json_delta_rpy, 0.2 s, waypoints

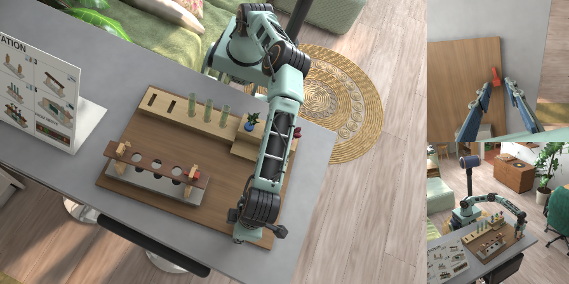R 668 174 45, -1 0 -100, 98 19 -1, 37. Base. Camera 893 77 974, -45 -6 -89, -34 94 10

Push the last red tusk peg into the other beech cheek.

{"arm": {"position": {"x": -1.0, "y": 0.1, "z": -6.0}, "rotation": {"roll": 0.0, "pitch": -0.1, "yaw": 0.0}}}
